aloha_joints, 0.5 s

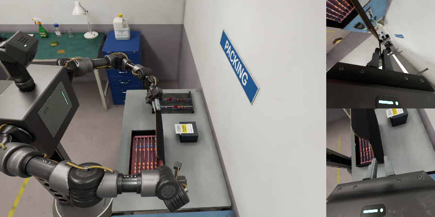R joints 100 21 -120 42 -57 69 -149, 674 -206 263, -11 70 -71, 99 14 -2, 20. L joints 59 55 -65 101 -20 27 16, 581 169 286, 28 -95 -13, 64 8 76, 9. Torso joints 815. Base. Camera 664 -607 1086, -4 70 -71, 100 8 2
[1.032, 0.961, -1.140, 1.760, -0.353, 0.475, 0.283, 0.08, 1.747, 0.365, -2.088, 0.728, -0.993, 1.197, -2.596, 0.19, 0.815, 0.000, 0.000, 0.000]

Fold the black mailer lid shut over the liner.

[0.974, 0.979, -1.204, 1.786, -0.175, 0.448, -0.115, 0.07, 1.748, 0.356, -2.100, 0.715, -0.986, 1.209, -2.593, 0.19, 0.814, 0.000, 0.000, 0.000]
